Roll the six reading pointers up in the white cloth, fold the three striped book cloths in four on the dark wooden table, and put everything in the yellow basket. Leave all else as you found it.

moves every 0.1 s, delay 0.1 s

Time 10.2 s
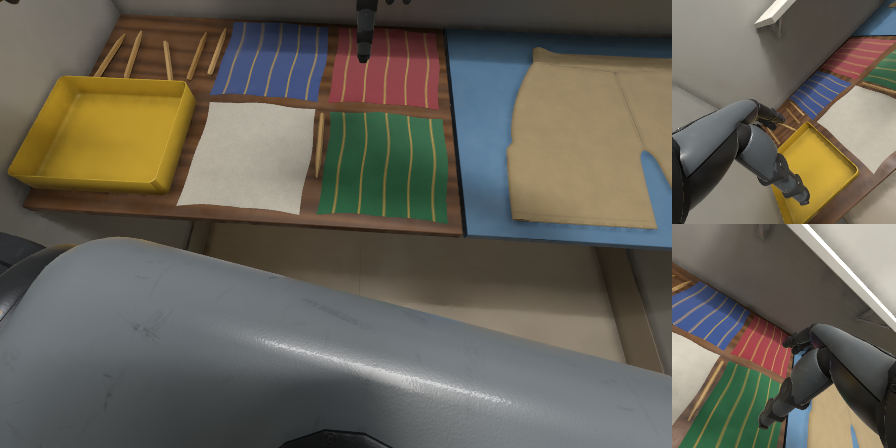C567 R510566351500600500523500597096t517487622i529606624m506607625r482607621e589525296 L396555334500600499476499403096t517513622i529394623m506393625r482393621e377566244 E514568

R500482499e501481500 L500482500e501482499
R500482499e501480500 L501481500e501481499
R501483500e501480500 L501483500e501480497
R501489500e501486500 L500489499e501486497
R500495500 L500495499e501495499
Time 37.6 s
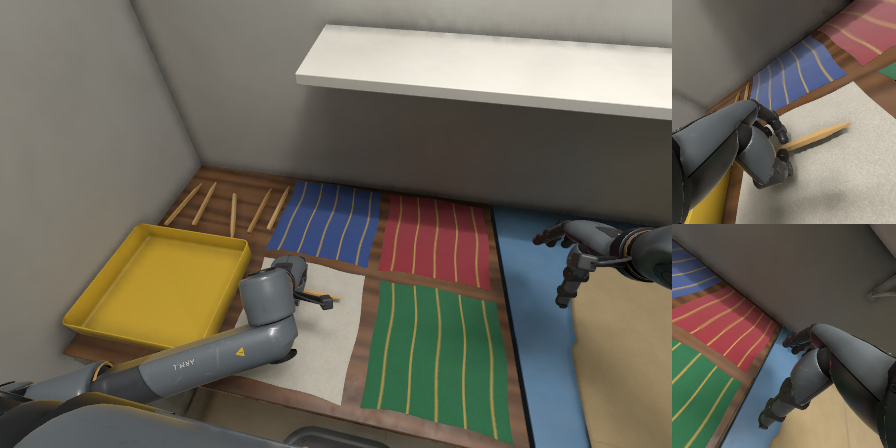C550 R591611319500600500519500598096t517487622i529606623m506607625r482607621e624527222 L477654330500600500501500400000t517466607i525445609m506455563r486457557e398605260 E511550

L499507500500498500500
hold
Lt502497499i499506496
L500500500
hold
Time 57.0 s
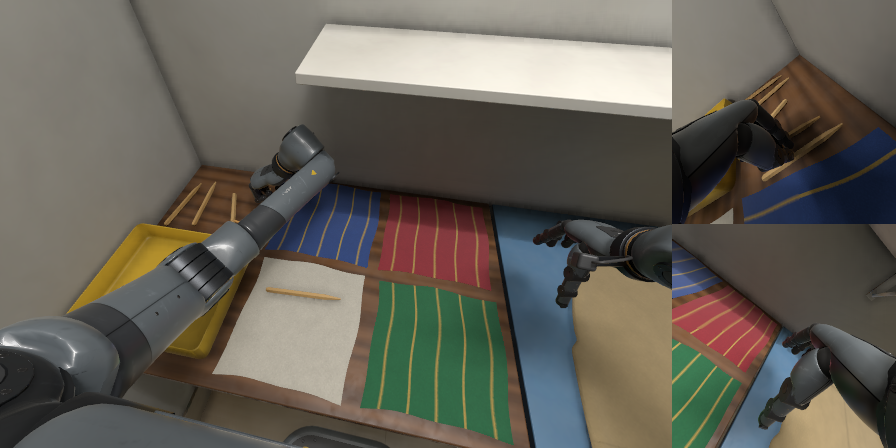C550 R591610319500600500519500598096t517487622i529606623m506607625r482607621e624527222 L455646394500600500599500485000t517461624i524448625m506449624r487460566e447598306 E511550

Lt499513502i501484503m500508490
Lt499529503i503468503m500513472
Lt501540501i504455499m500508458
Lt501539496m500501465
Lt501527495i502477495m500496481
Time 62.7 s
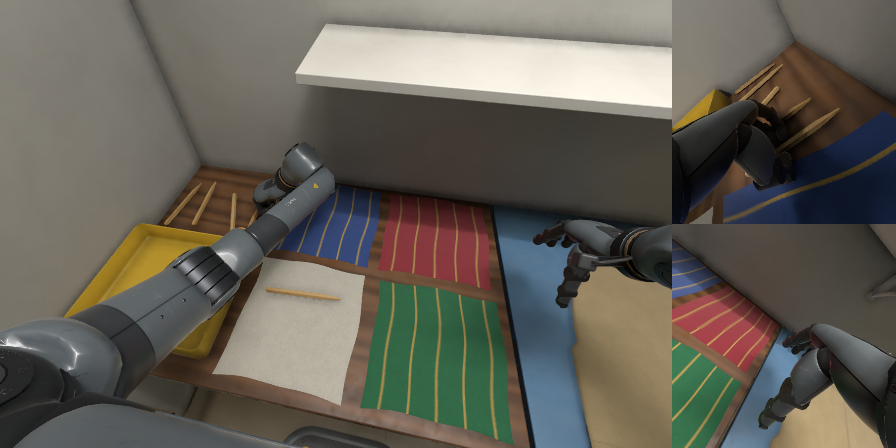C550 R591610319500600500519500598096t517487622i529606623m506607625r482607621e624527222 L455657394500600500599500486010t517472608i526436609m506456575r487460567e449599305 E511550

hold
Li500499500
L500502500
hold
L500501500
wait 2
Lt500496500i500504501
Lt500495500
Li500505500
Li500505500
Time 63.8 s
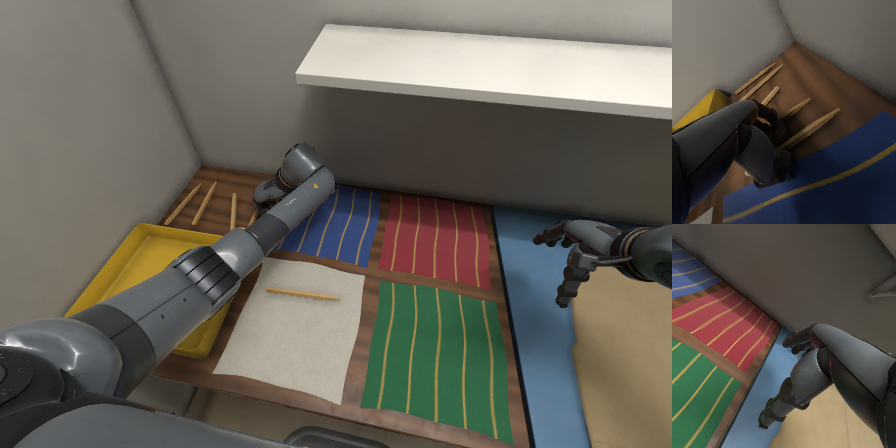C550 R591610319500600500519500598096t517487622i529606623m506607625r482607621e624527222 L455657394500600500599500486005t517468608i525439609m506456575r487460567e449599305 E511550

Li500505500
Lt500503500i500500501
Lt500500499i500501499m500500499r500500499
L500501500t501498498i500502498m500500497r500500497
L500500500
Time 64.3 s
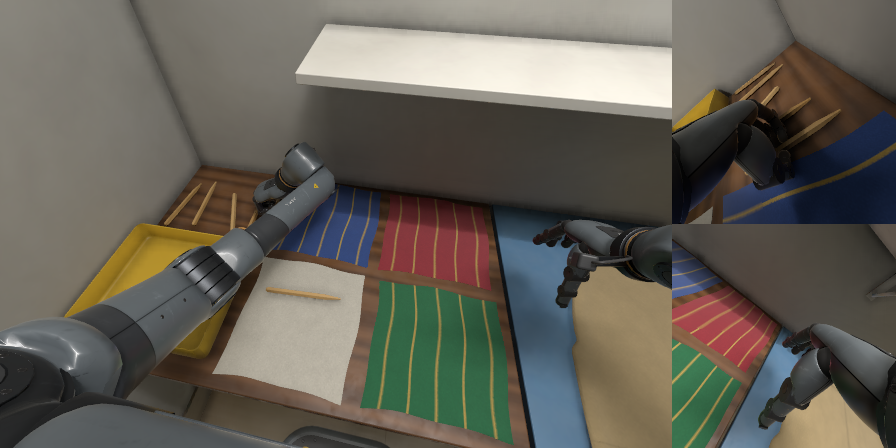C550 R591610319500600500519500598096t517487622i529606623m506607625r482607621e624527222 L455657394500600500599500486003t517469607i525442608m506456575r487460566e449599305 E511550

L500500500t501497499i500504499m500500497r500500497
Lm500500497r500500497
Lt500497500m500500497r500500497
Lm500500497r500500497
Lt500496499i500503499m500500497r500500497
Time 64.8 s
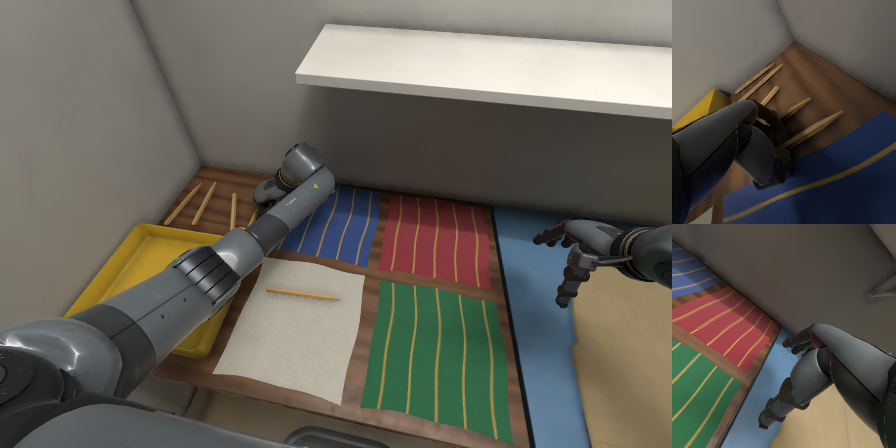C550 R591610319500600500519500598096t517487622i529606623m506607625r482607621e624527222 L455657394500600500599500486001t518468607i525443608m506456570r487460561e449599305 E511550

Lm500500497r500499498
L500499500m500500497
L500498500
L500496500i500504498r500499499
L499494500
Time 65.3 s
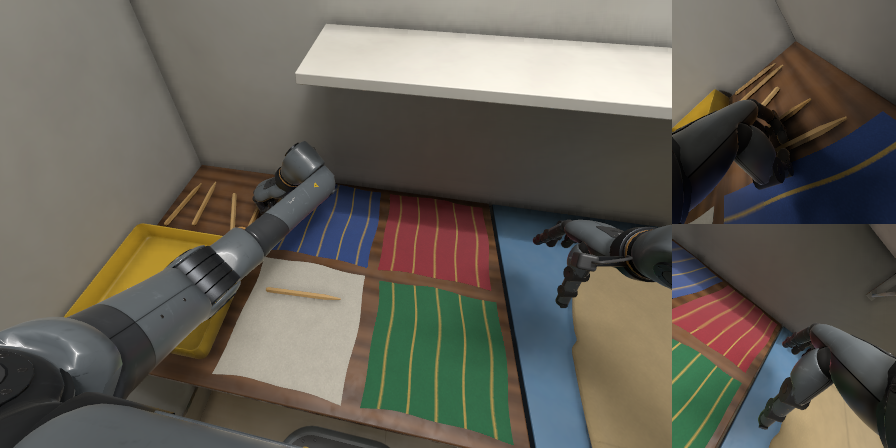C550 R591610319500600500519500598096t517487622i529606623m506607625r482607621e624527222 L455656394500600500599500486000t517466607i525444608m506456566r487459559e449599305 E511550

L499491500
L500490500
L500490500
L500490500
L499492500
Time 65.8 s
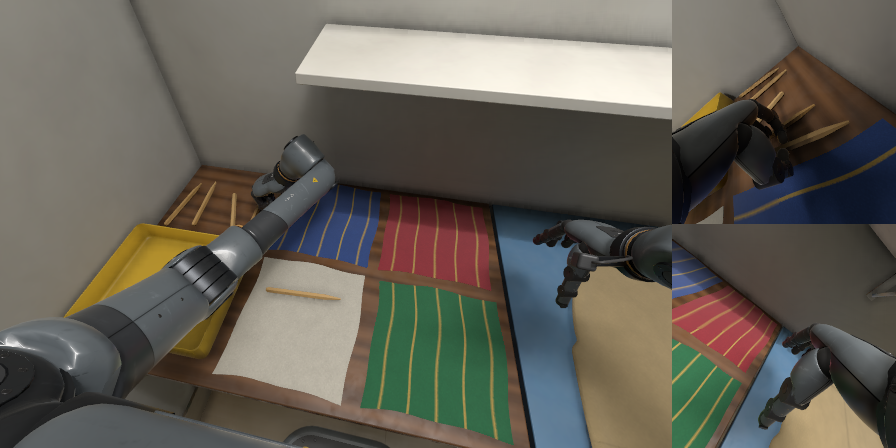C550 R591610319500600500519500598096t517487622i529606623m506607625r482607621e624527222 L455651394500600500599500486000t517466607i525444608m506456565r487458558e448599305 E511550

hold
hold
hold
L502499498500501500500
L503498495500503500500
L504498493500505500500
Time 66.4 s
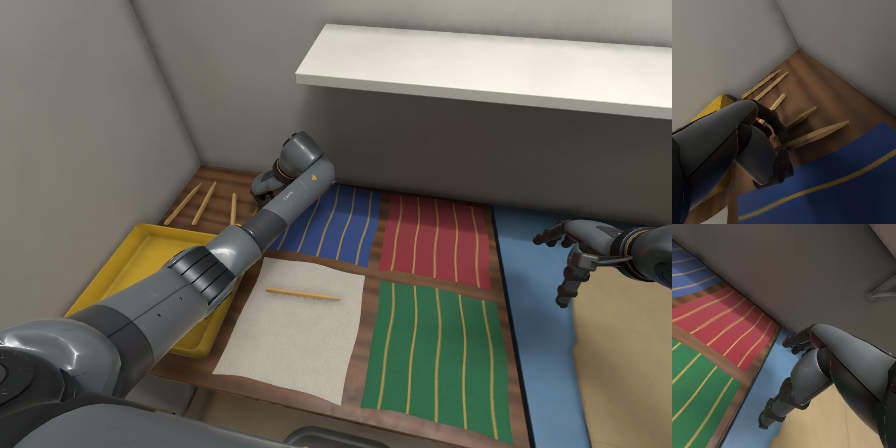C550 R591610319500600500519500598096t517487622i529606623m506607625r482607621e624527222 L455650393500600500599500486000t517466607i525444608m506456565r487458558e447599305 E511550

L506497490500506500500
L507497487500508500500
L508496484500510500500
L510495481501512500500
L511495479501513500500
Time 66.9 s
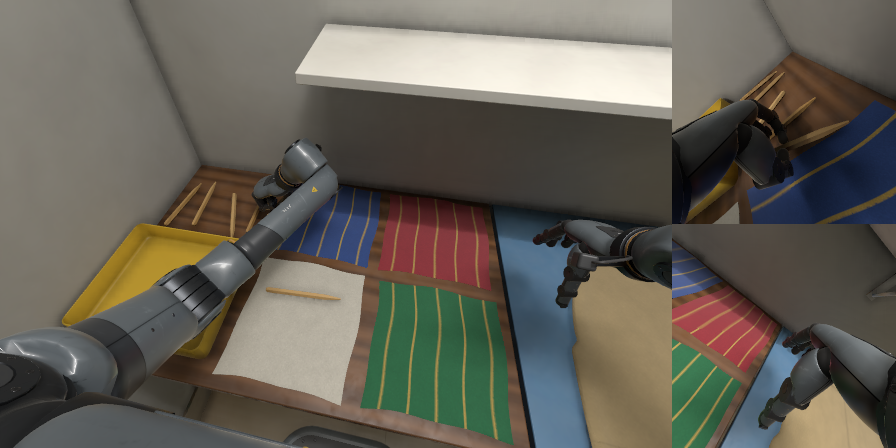C550 R591610319500600500519500598096t517487622i529606623m506607625r482607621e624527222 L459648387500600500596500473000t517466607i525444608m506456565r487458558e443605299 E511550

L511496478500514500500
L512496477500515500500
L511497476500515500500
L510498476500514500500e482507483
L510498476500515500500
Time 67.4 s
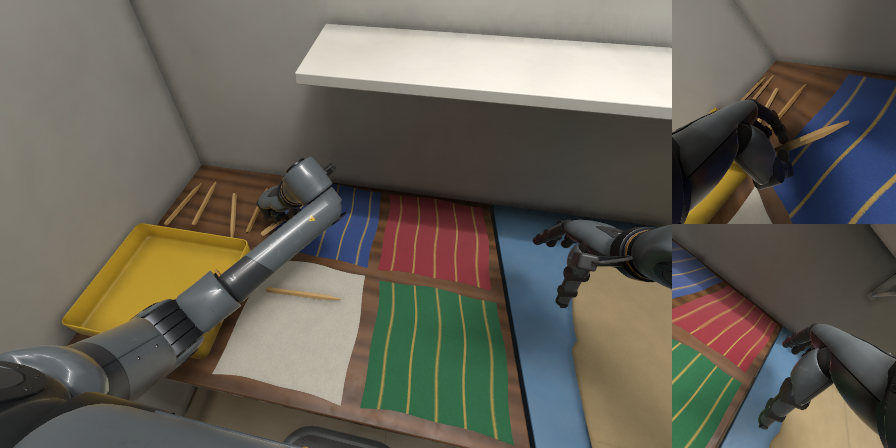C550 R591610319500600500519500598096t517487622i529606623m506607625r482607621e624527222 L465646375500600500585500448000t517466607i525444608m506456565r487458558e435612288 E511550

L509499477500515500500
L508500477500515500500
L508500476500515500500
L508501476500515500500
L508501476500515500500
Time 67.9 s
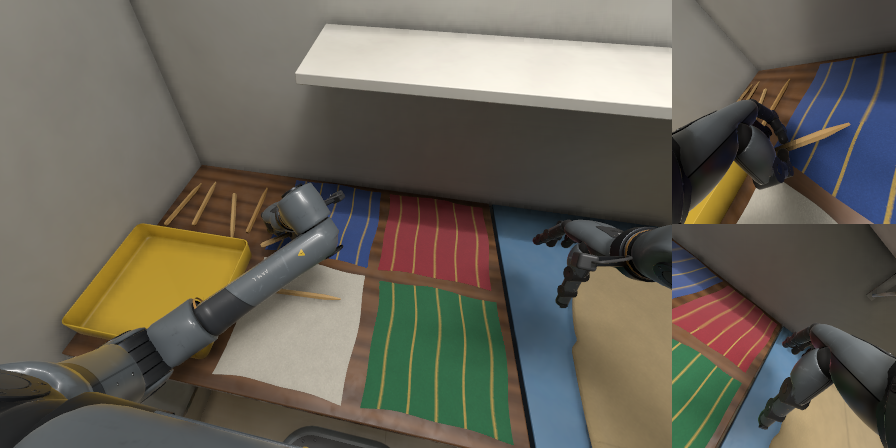C550 R591610319500600500519500598096t517487622i529606623m506607625r482607621e624527222 L471646361500600501565500424000t517466607i525444608m506456565r487458558e424615277 E511550

L507501476500515500500
L506501477500515500500
L506502476500515500500e479496486
L506502475500516500500
L504503475500515500500
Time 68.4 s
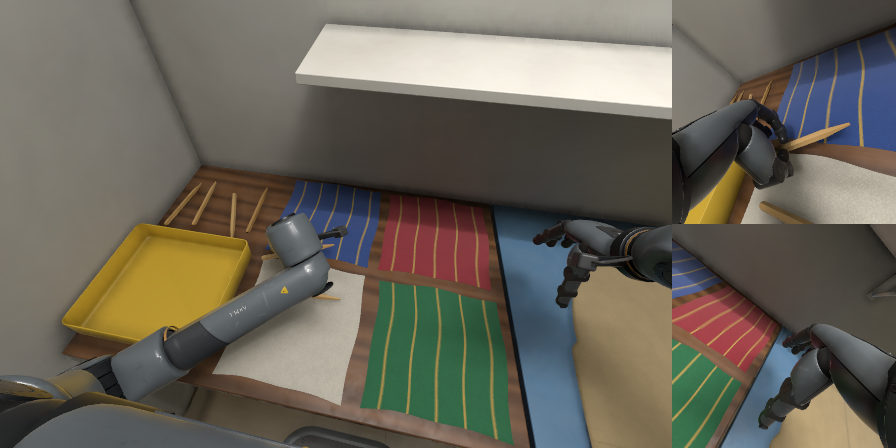C550 R591610319500600500519500598096t517487622i529606623m506607625r482607621e624527222 L474647349500600501543501410000t517466607i525444608m506456565r487458558e416614270 E511550

L504503474500515500500
L503503473500514500500
L502504473500513500500
L500506474500512499500
L500507476500510499500e483489485
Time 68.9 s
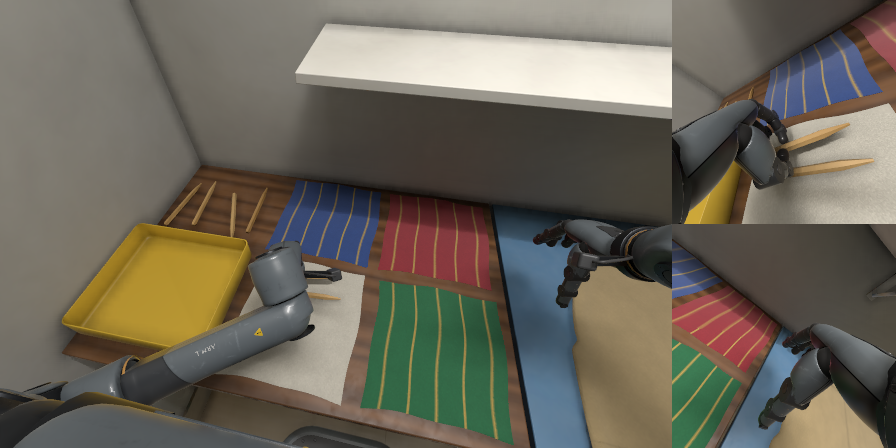C550 R591610319500600500519500598096t517487622i529606623m506607625r482607621e624527222 L476649335499600501517501401000t517466607i525444608m506456565r487458558e405610260 E511550

L500508483499507500500e487491491
L500508491499505500500
L500509496500503500500
L499508499
L499505500
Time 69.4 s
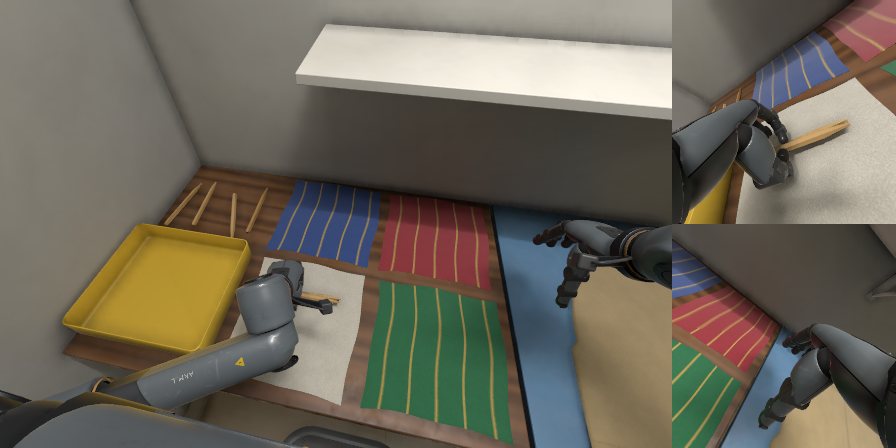C550 R591610319500600500519500598096t517487622i529606623m506607625r482607621e624527222 L476653327500600500504500400000t517466607i525444608m506456565r487458558e399607255 E511550

hold
hold
hold
Lt500499500i500502499
Lt499500500i500501500
Lt500501500i500499500
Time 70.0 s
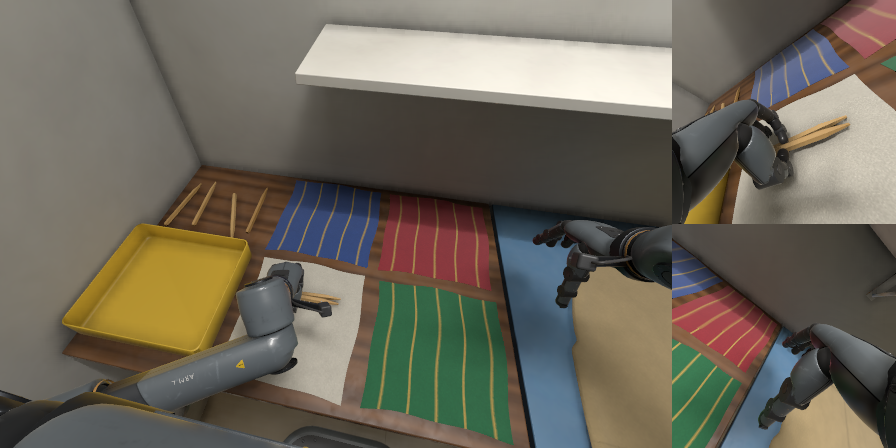C550 R591610319500600500519500598096t517487622i529606623m506607625r482607621e624527222 L476655327500600500504500400000t517466607i525444608m506456565r487458558e399607255 E511550

Lt500502500i500498500
Lt500503500i500497500
Lt500504500i500494500m500500501r500500501
Lt501504500i501493500m500500505r500501505
Lm500500506r500502506
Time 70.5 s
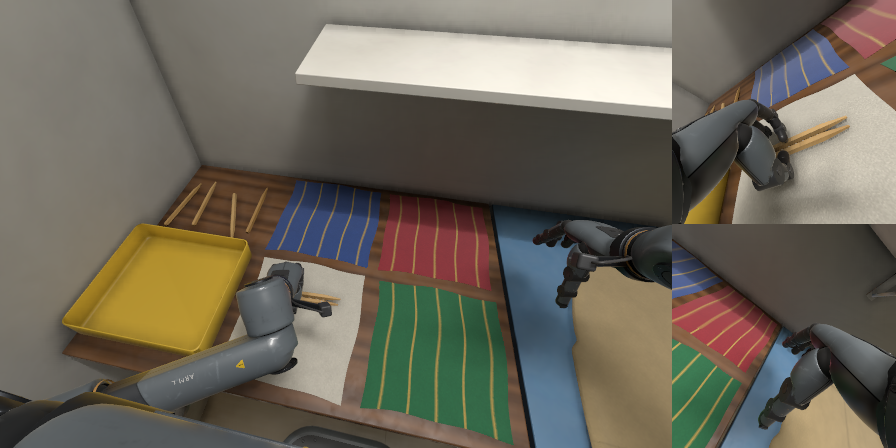C550 R591610319500600500519500598096t517487622i529606623m506607625r482607621e624527222 L476655327500600500504500400005t517470607i525440608m506456566r487458558e399607255 E511550

Lm500500506r500501506
Lt500501501m500500505r500501504
hold
hold
L500495500m500500501r500500501
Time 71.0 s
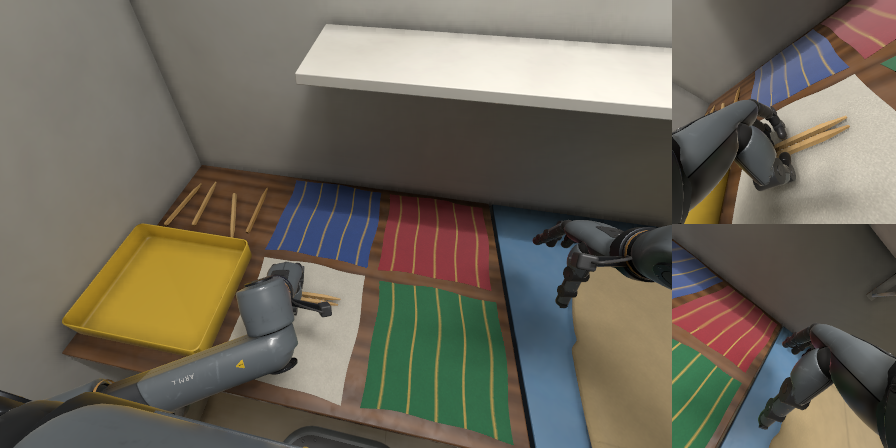C550 R591610319500600500519500598096t517487622i529606623m506607625r482607621e624527222 L476655327500600500504500400010t517472608i526436608m506456574r487460566e399607255 E511550

L500490500
L500488501500499500500
L499488503500497500500
L498488511500493500500
L498489519500490500500
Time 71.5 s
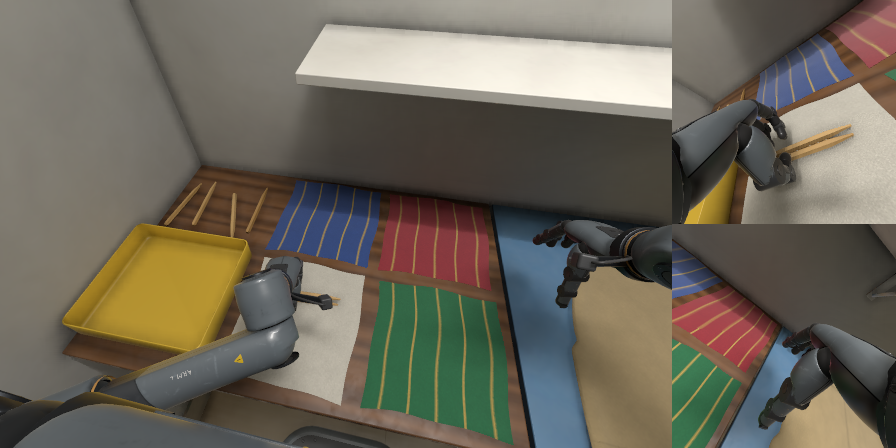C550 R591610319500600500519500598096t517487622i529606623m506607625r482607621e624527222 L476649328500600500508500400010t517472608i526436608m506456575r487460567e400607256 E511550

L497492526499488500500
L495494530499486500500e518508521
L493495531500484500500
L492495529500483500500
L492496527500483500500
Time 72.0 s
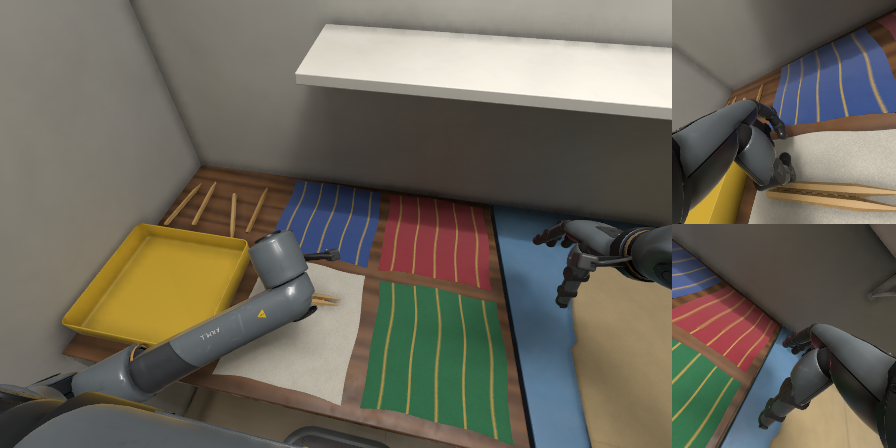C550 R591610319500600500519500598096t517487622i529606623m506607625r482607621e624527222 L473645343500600500533500406010t517472608i526436608m506456575r487460567e408612264 E511550

L491497526500483501500
L490497526500483501500
L490497526500483500500
L489499525500483500500
L488499525500483500500
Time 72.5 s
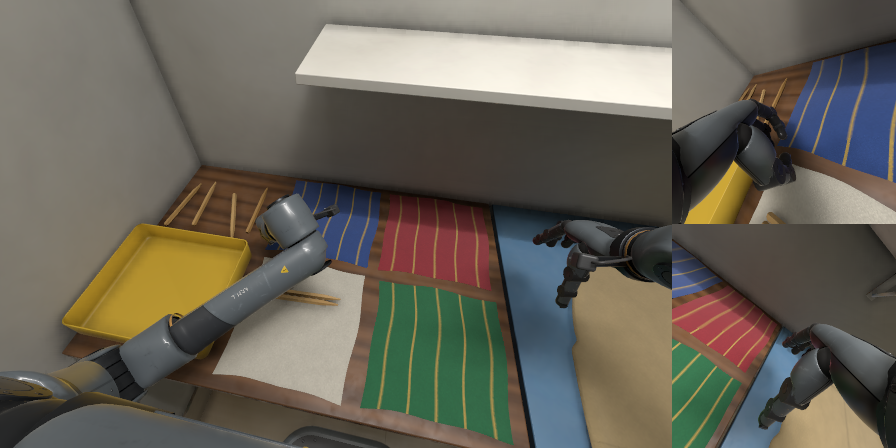C550 R591610319500600500519500598096t517487622i529606623m506607625r482607621e624527222 L468644357500600500562499421010t517472608i526436608m506456575r487460567e419614274 E511550

L487499525500483500500
L488499524500483500500e513495520
L487499524500483501500
L485500524500483501500
L483502523500484500500
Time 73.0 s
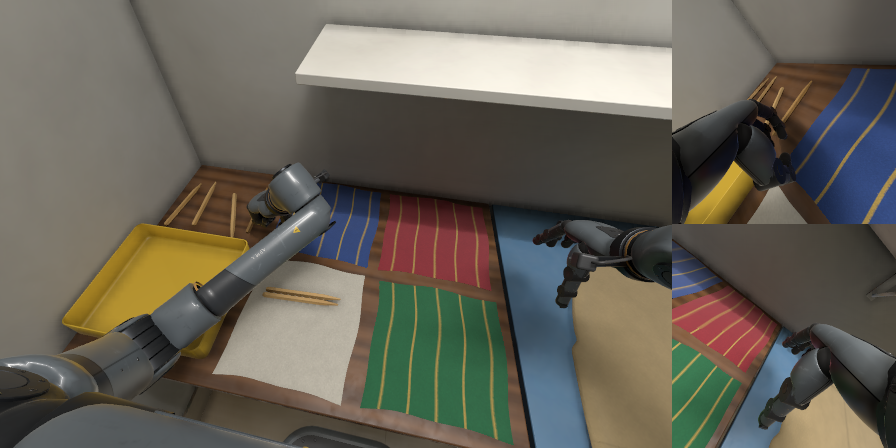C550 R591610319500600500519500598096t517487622i529606623m506607625r482607621e624527222 L461643371500600500584500445010t517472608i526436608m506456575r487460567e428613284 E511550

L480503524500484500500
L478505525500484500500
L478506524500483500500
L480508522500484500500
L482510519500485500500
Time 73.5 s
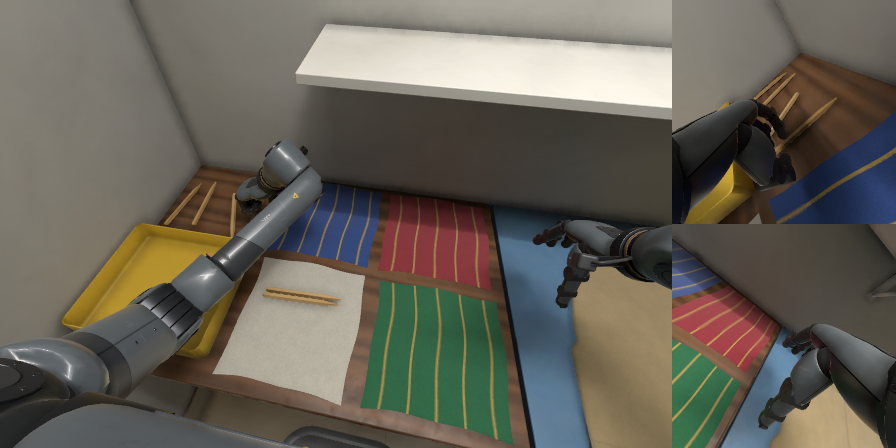C550 R591610319500600500519500598096t517487622i529606623m506607625r482607621e624527222 L449645384500600499597500474010t517472608i526436608m506456575r487460567e435608294 E511550

L487510515501486500500
L491510511501488500500
L495512507500492500500
L497514504
L499513503
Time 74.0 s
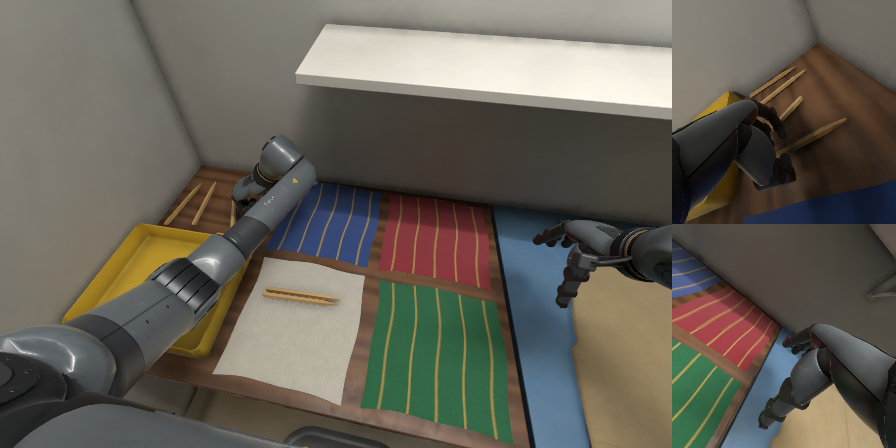C550 R591610319500600500519500598096t517487622i529606623m506607625r482607621e624527222 L443652390501600499600499495010t517472608i526436608m506456575r487460567e442602302 E511550

L500511502
hold
L500501500
hold
L499500500500499500500
L500500500
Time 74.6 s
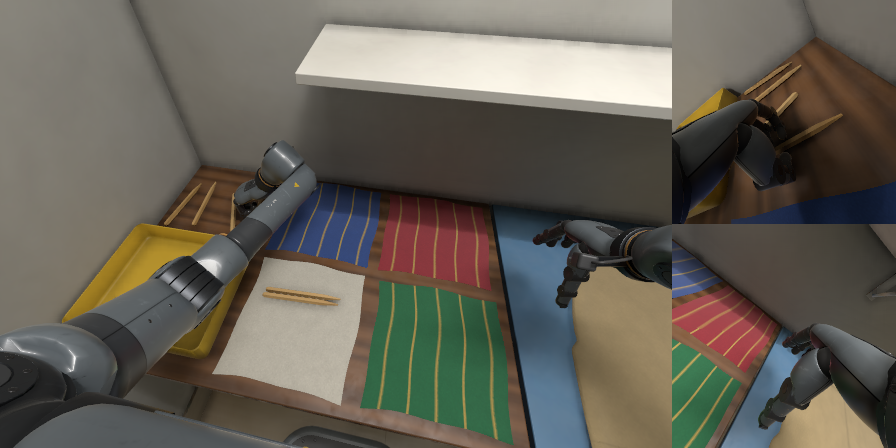C550 R591610319500600500519500598096t517487622i529606623m506607625r482607621e624527222 L443655391500600500600500494010t517472608i526436608m506456575r487460567e443602302 E511550

hold
hold
L498500500
L497501500
L497501500501500501500
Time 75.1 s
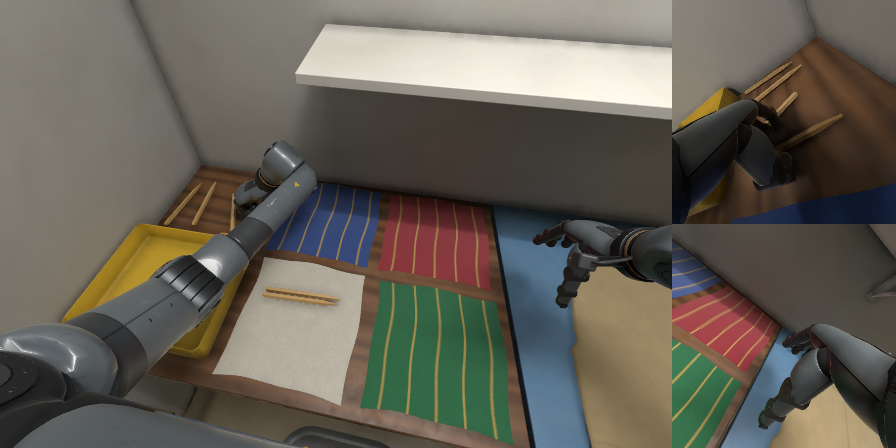C550 R591610319500600500519500598096t517487622i529606623m506607625r482607621e624527222 L443655391500600500600500495010t517472608i526436608m506456575r487460567e443602303 E511550

L497501500
hold
hold
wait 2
L500501500
hold
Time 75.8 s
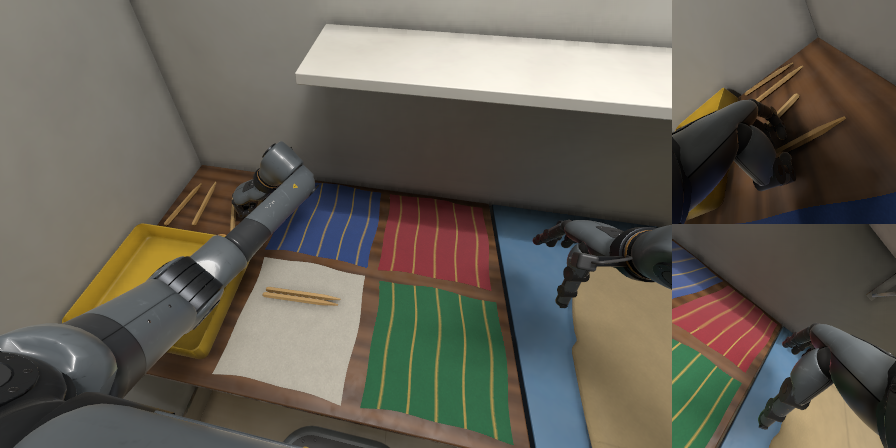C550 R591610319500600500519500598096t517487622i529606623m506607625r482607621e624527222 L442656391499600500600501495010t517472608i526436608m506456575r487460567e443602302 E511550

L500501500
L500501500
L500501500
L500501500
hold
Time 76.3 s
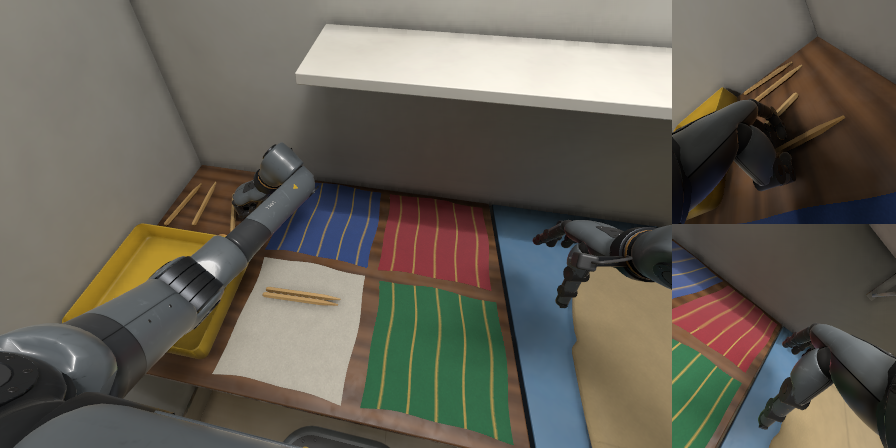C550 R591610319500600500519500598096t517487622i529606623m506607625r482607621e624527222 L442656391499600500600501495010t517472608i526436608m506456575r487460567e443602302 E511550

L500501500
hold
L500501500
hold
Lt500495500i500504501
hold
Li500504500
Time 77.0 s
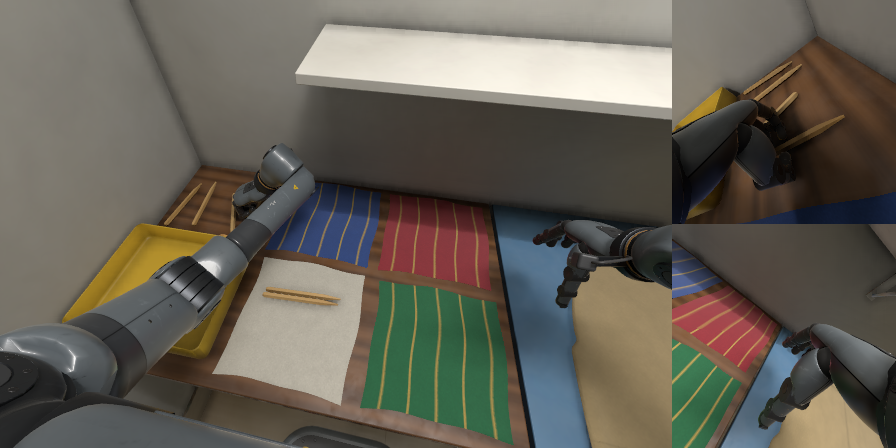C550 R591610319500600500519500598096t517487622i529606623m506607625r482607621e624527222 L442657391499600501600501495007t517470608i525437609m506456575r487460567e443602302 E511550

Li500505500
Lt500499500i500505500
Lt500498500i500505500
Lt500501499i500500499
Lt500499498i500502498m500500498r500500498
